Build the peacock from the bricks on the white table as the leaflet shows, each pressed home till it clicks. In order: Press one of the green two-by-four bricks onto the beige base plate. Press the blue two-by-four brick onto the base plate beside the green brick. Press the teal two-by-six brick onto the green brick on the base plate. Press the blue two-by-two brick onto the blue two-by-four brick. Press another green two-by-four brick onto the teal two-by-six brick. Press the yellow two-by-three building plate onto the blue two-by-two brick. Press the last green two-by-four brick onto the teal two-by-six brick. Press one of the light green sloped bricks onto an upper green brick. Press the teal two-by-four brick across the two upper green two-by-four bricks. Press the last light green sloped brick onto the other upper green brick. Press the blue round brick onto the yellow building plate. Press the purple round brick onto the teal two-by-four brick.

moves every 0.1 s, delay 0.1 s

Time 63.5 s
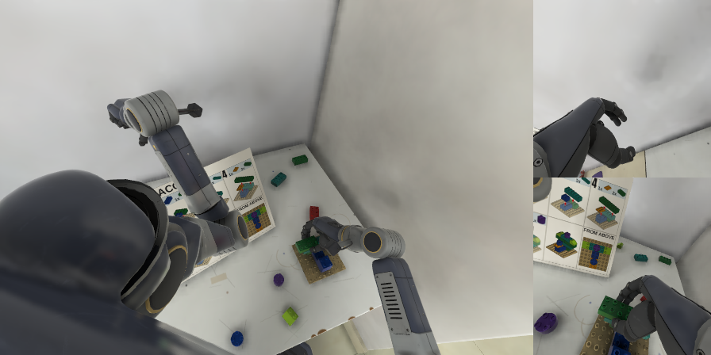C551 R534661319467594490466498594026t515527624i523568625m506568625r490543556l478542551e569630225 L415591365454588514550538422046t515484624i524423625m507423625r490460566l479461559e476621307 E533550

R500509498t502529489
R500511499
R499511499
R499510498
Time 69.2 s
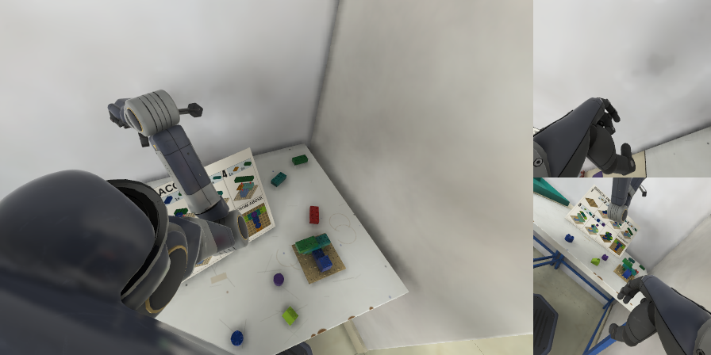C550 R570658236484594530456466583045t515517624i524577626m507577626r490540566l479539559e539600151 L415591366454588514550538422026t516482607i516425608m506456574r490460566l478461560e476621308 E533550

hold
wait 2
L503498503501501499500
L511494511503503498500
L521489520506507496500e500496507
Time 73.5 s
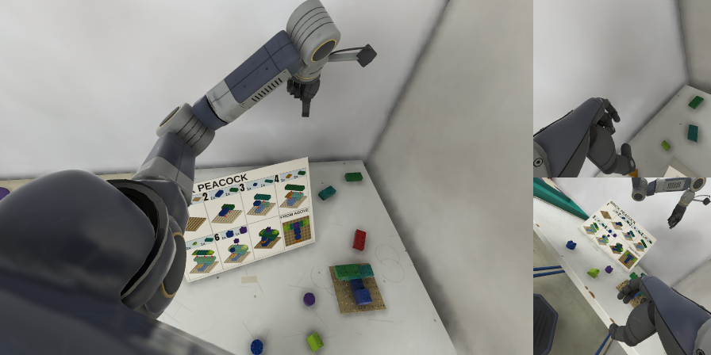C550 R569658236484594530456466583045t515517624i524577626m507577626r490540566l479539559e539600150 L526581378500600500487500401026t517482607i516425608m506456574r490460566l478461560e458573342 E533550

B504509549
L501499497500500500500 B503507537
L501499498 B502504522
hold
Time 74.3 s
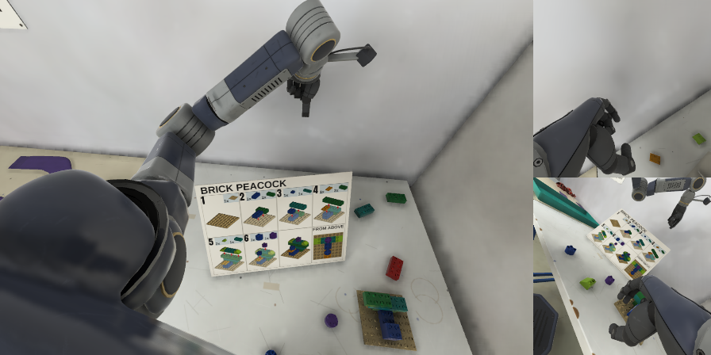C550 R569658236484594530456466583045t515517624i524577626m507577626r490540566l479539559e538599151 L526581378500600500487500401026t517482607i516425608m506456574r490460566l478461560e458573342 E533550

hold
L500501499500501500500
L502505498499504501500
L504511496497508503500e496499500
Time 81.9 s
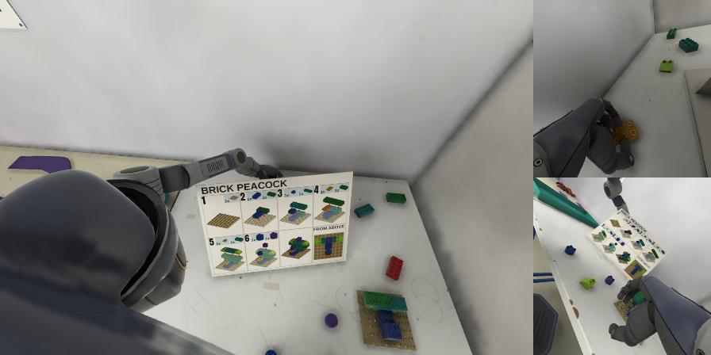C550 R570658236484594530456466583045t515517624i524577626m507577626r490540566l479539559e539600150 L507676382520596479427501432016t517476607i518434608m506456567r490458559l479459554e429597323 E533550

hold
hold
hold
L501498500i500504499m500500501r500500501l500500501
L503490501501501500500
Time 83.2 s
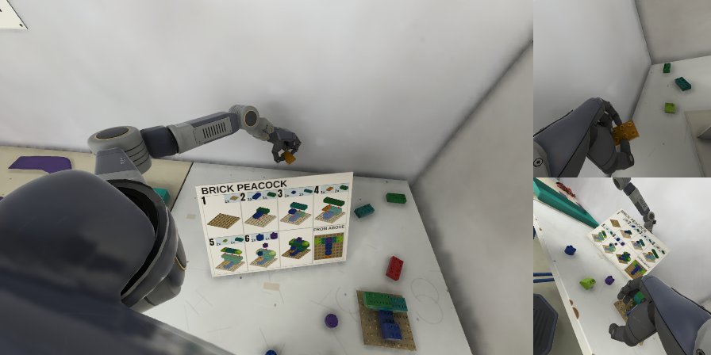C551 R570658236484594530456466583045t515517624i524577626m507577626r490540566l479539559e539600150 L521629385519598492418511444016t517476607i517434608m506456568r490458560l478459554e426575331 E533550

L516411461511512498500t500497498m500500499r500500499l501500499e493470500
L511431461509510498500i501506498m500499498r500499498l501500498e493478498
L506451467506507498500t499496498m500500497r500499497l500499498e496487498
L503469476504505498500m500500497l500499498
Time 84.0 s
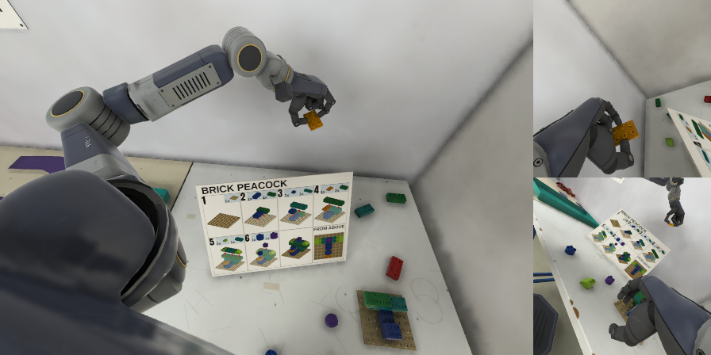C550 R570658236484594530456466583045t515517624i524577626m507577626r490540566l479539559e539600151 L530581365523597508409524467016t517475607i517433608m506455564r490457557l478458552e422559331 E533550

Lt499499499m500501503r500501503
B500498502
Lm500500502l500500501 B501492513
B502481531
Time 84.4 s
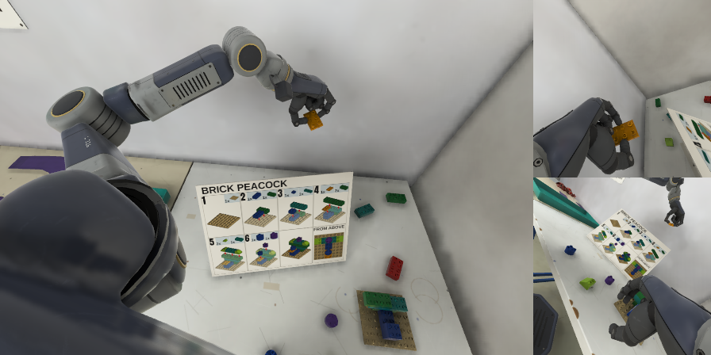C550 R570658236484594530456466583045t515517624i524577626m507577626r490540566l479539559e539600150 L530581365523597508409524467016t516476607i518433608m506456566r490458559l479459554e422559331 E533550

B503471547
B503466555
B504466555
B503471547
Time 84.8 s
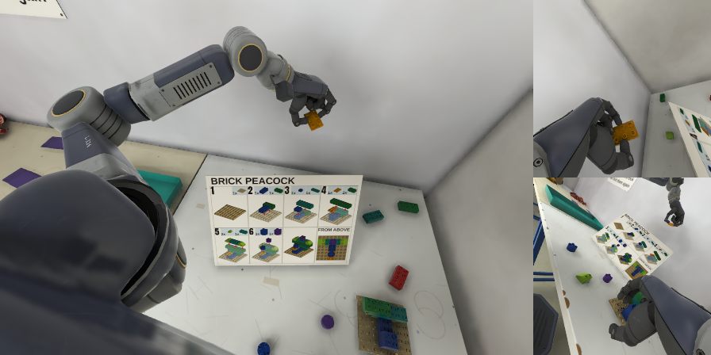C551 R570658235484594530456466583045t515517624i524577626m507577626r490540566l479539559e540600150 L530581364523597508409524467016t516476607i518433608m506456567r490458560l478459554e423558331 E533550

B502481532
B501492513
hold
hold
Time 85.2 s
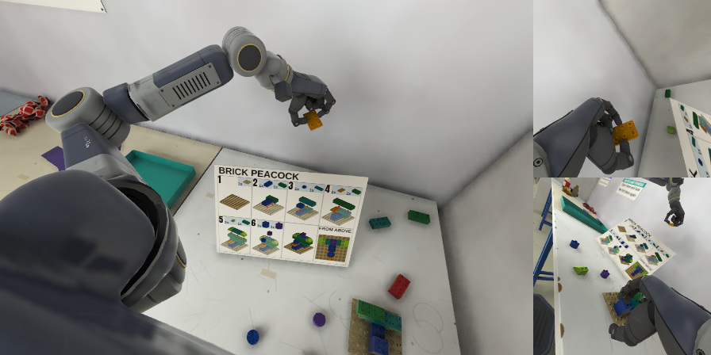C550 R569658236483594530456465583045t515517624i524577626m507577626r490540566l479539559e538600151 L529581365523597508409524467016t516476607i518433608m506456567r490458560l478459554e420559332 E533550

hold
hold
hold
hold
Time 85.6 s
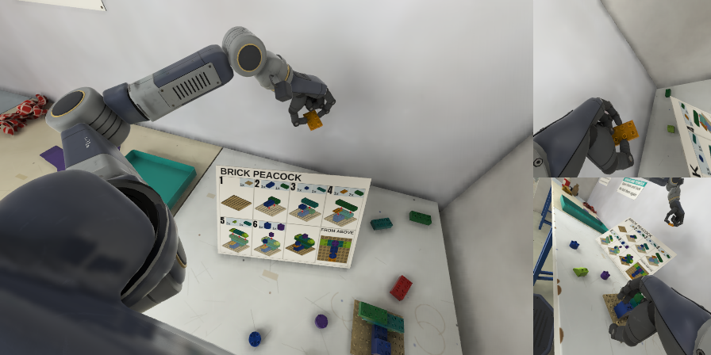C550 R570658236484594530456466583045t515517624i524577626m507577626r490540566l479539559e539600150 L530581365523597508409525467016t516476607i518433608m506456567r490458560l478459554e422559331 E533550

hold
hold
Lt501499499r500501501l500500501 E498500
E482500
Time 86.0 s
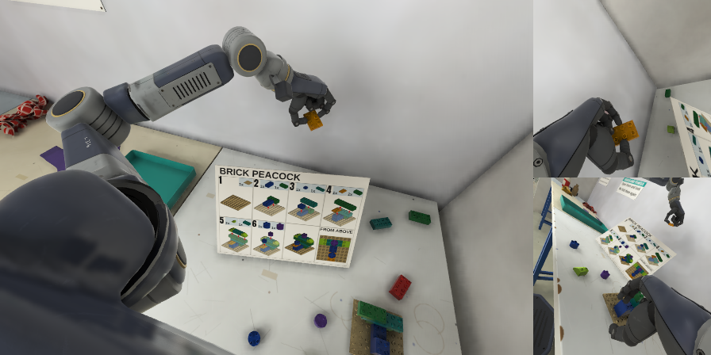C550 R570658236484594530456466583045t515517624i524577626m507577626r490540566l479539559e539600151 L530581365523597508409524467016t516476607i518433608m506456567r490458560l478459554e422559331 E533550

E454500
E420501
E391501
E375501
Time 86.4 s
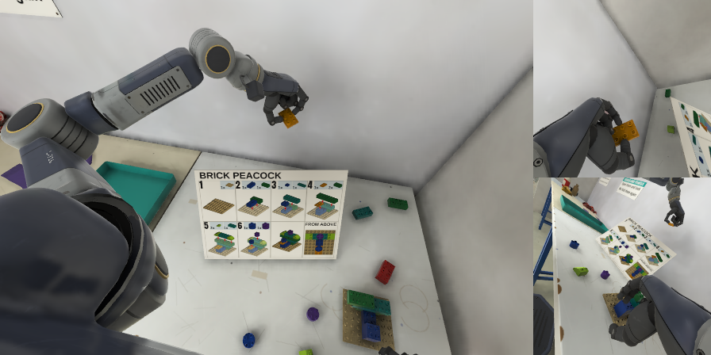C551 R568658247479594527443466575045t515517624i524577626m507577626r490540566l479539559e551600158 L507581368521597512415524453016t517476607i518434608m506456567r490459561l478459555e406559317 E523550

E375501
E392501
E423500
hold
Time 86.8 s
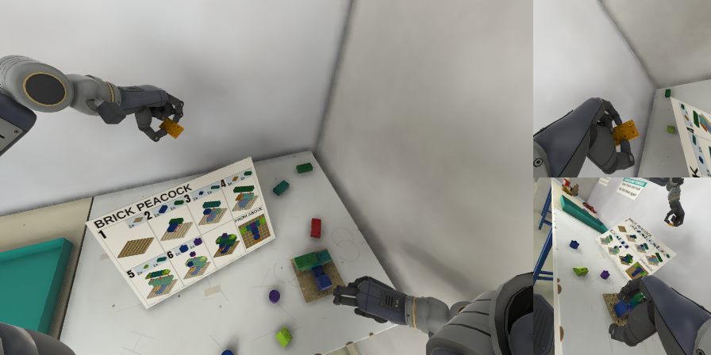C551 R550658279468594513413466535045t515517624i524577626m507577626r490540566l479539559e581600193 L437581352513597521451524416016t517476607i518434608m506456567r490459561l478459555e376559258 E493550

hold
hold
hold
hold
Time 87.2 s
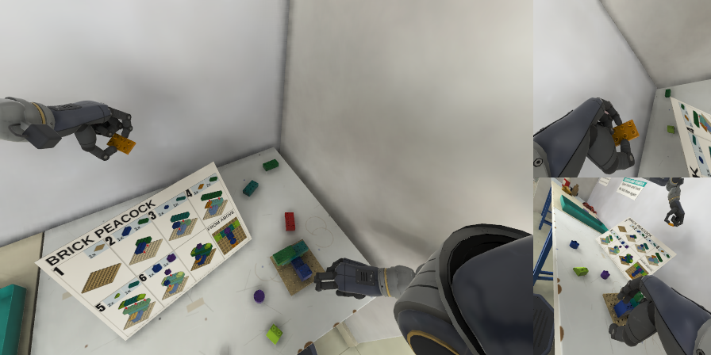C551 R543658285467594508409466522045t515517624i524577626m507577626r490540566l479539559e586600205 L420581342509597523464524410016t517476607i518434608m506456567r490459561l478459555e373559239 E485550

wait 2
L501499499
L503500500500501500500
L507500502499502500500
L512501505499503499500e502507512
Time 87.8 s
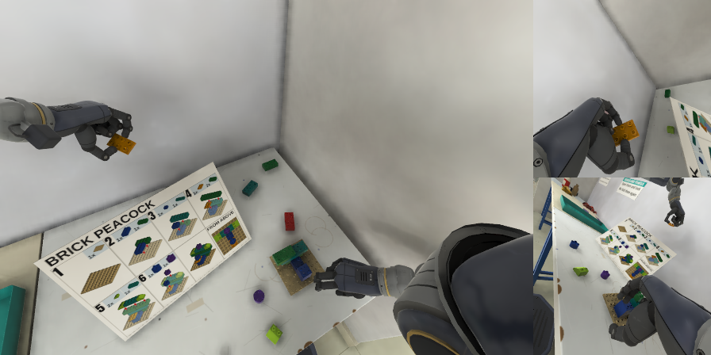C551 R543658285467594508409466522045t515517624i524577626m507577626r490540566l479539559e586600206 L421581342510597522463524410016t517476607i518434608m506456567r490459561l478459555e373559239 E485550

L517502507499504499500e504511518
L522504509498504499500e506512523
L527505510497505499500e509512529
L533507511497507499500e512517532
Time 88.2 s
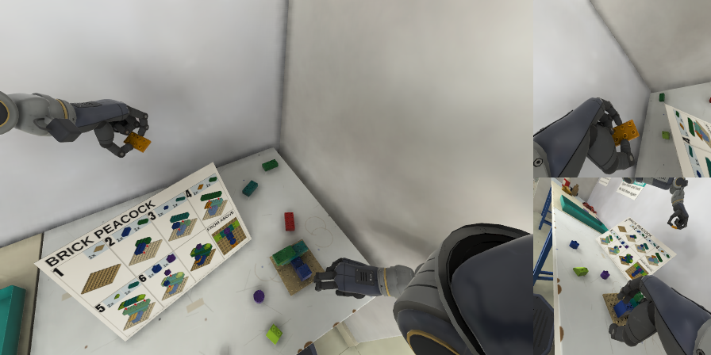C551 R543658285467594508409466522045t515517624i524577626m507577626r490540566l479539559e586600206 L429583346513597519458522412016t517476607i518434608m506456567r490459561l478459555e375562247 E485550

L537509511497508499500e516519535
L542512511496508499500e521521538
L547515510495508499500e525524538
L552519508495508499500e531526538
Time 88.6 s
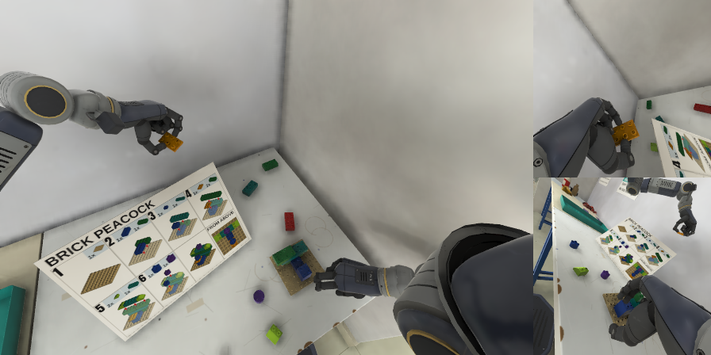C551 R543658285467594508409466522045t515517624i524577626m507577626r490540566l479539559e586600205 L446588351516598511448518416016t517476607i518434608m506456567r490459561l478459555e382571262 E485550

L557523504495508499500e536530535
L561528499494509499500e541534531
L564534494493509499500e546537526
L567539487493509499500e550540518
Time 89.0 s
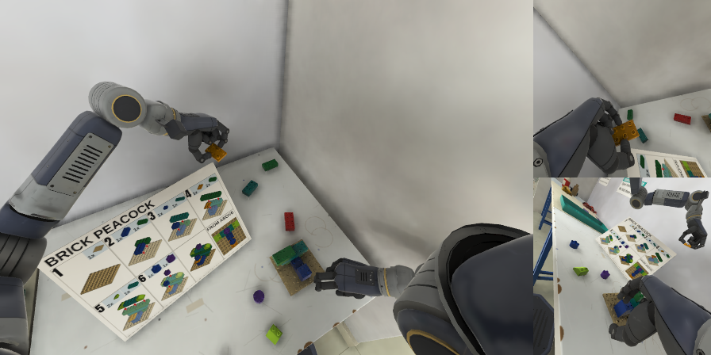C551 R542658285467594508409466522045t515517624i524577626m507577626r490540566l479539559e585599205 L472599351518598499437511423016t517476607i518434608m506456567r490459561l478459555e397583278 E485550

L568544479493509499500e553543509
L565548472494509500500e552544499
L559550465494508500500e547542490
L552548460494508500500e541538482
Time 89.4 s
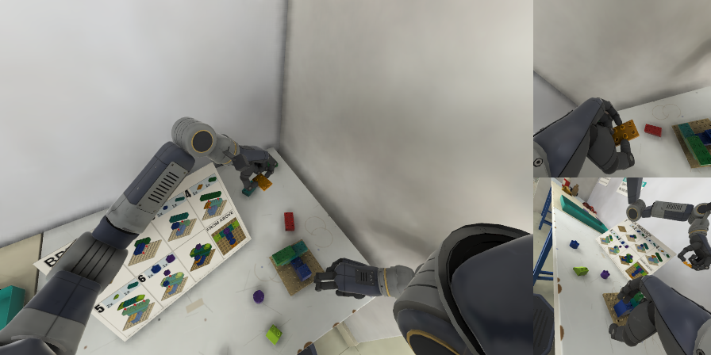C551 R542658285467594508409466522045t515517624i524577626m507577626r490540566l479539559e585599205 L501620341518597486427503431016t517476607i518434608m506456568r490459561l478459555e420602282 E485550

L544546458495508500500e535534477
L536543457496507500500e529530473
L530540457496507500500e524526472
L524536458496507501500e519521472
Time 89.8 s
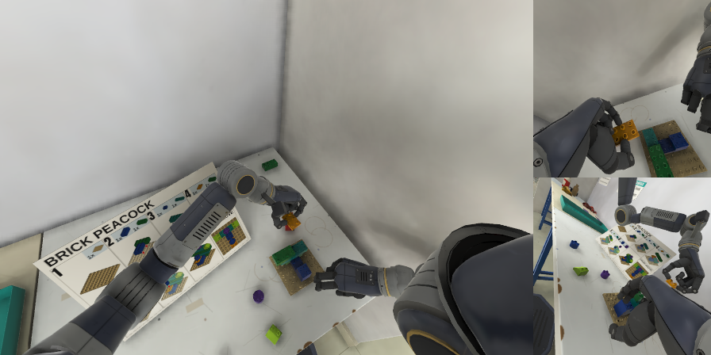C551 R542658285467594508409466522045t515517624i524577626m507577626r490540566l479539559e585599205 L520640323515596476420498440016t517476607i518434608m506456568r490459561l478459555e436617273 E485550

L518533461496506501500e515518473
L514528464497505500500e510515474
L510523468498504500500e507512477
L507518474498504500500e505509481
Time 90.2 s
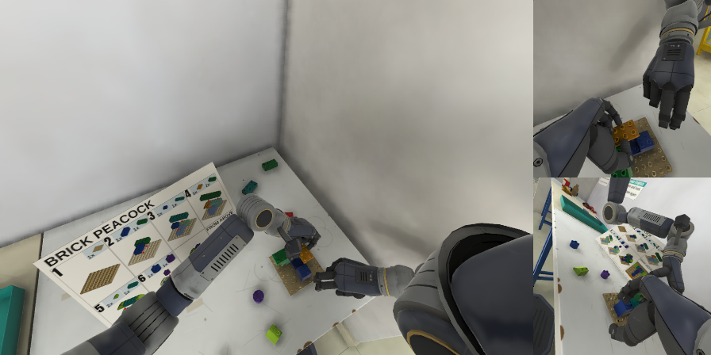C551 R542658285467594508409466522045t515517624i524577626m507577626r490540566l479539559e585600205 L527654306512594469415493448016t517476607i518434608m506456568r490459561l478459555e443625261 E485550

L504514480499503500500e504506486
L502510486499502500500e502504490
L501505492
hold
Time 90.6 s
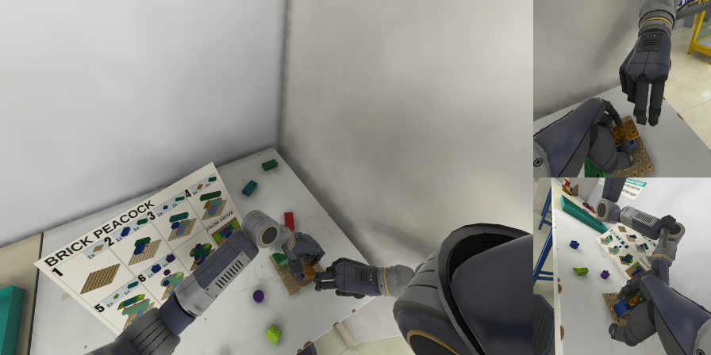C551 R542658285467594508409466522045t515517624i524577626m507577626r490540566l479539559e585600206 L529660298510594467413492452016t517476607i518434608m506456568r490459561l478459555e444628254 E485550

L499499499
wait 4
L498499499
hold
hold
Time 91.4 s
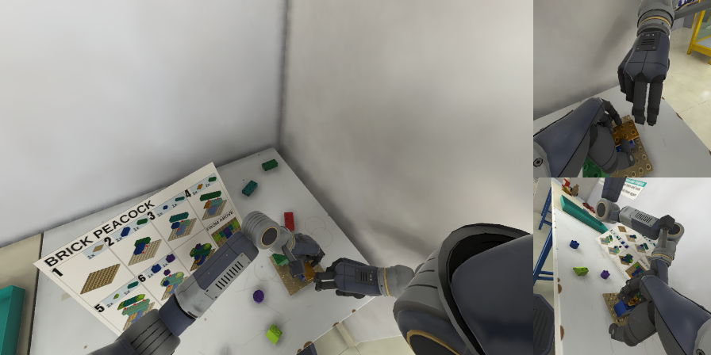C551 R542658285467594508409466522045t515517624i524577626m507577626r490540566l479539559e585600205 L529660298510594467413492452016t517476607i518434608m506456568r490459561l478459555e444629254 E485550

L499501499
L500506499
L500511499500500501500
L500509499
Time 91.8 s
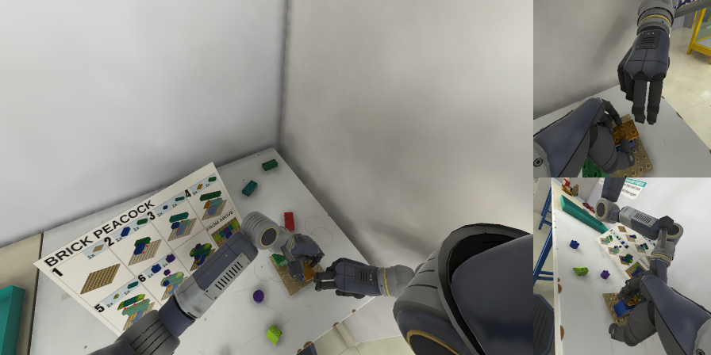C551 R542658285467594508409466522045t515517624i524577626m507577626r490540566l479539559e585600206 L529661298510594467413492452016t517476607i518434608m506456568r490459561l478459555e444629253 E485550

L499504499500499500500
L499502499
L499502500
L500502499
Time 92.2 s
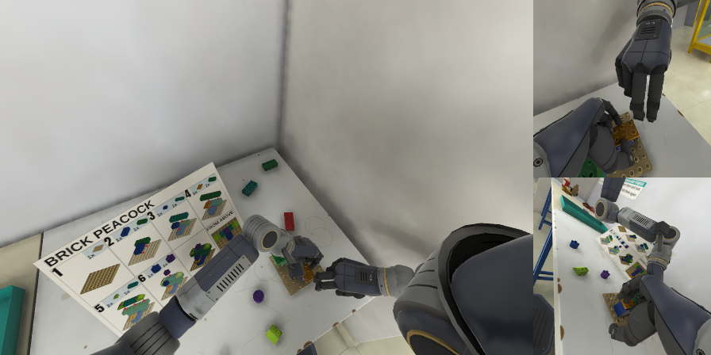C551 R542658285467594508409466522045t515517624i524577626m507577626r490540566l479539559e585600206 L529664298510594467413492451016t517476607i518434608m506456568r490459561l478459555e444629253 E485550

L500502499
L499502499
L499502499
hold
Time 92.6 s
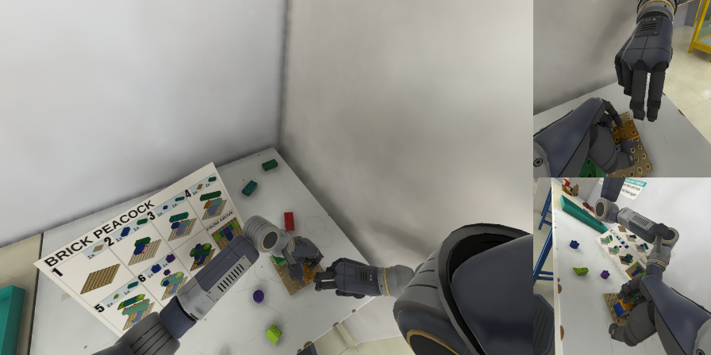C551 R542658285467594508409466522045t515517624i524577626m507577626r490540566l479539559e585600206 L529665298510594467413492451016t517476607i518434608m506456568r490459561l478459555e444629253 E485550

hold
Lt498498499
Li500504499r500499499l501500499
Lt498497499i500505499m500500499r500499498
Lt499496498m500500498l500500498
Lt500497499i501504499
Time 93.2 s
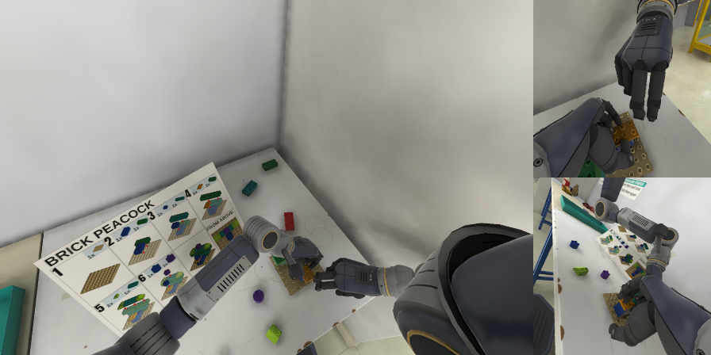C551 R542658285467594508409466522045t515517624i524577626m507577626r490540566l479539559e585600206 L529665298510594467413492451016t517476607i517433608m506456567r490458559l479459554e444629253 E485550

Lt500499499i501502499m500500501r500500501l500500501
L499500499t500501500i500499500
Lt500503500i500498500
Lt499505501i499496500
Lt499505500i499496500
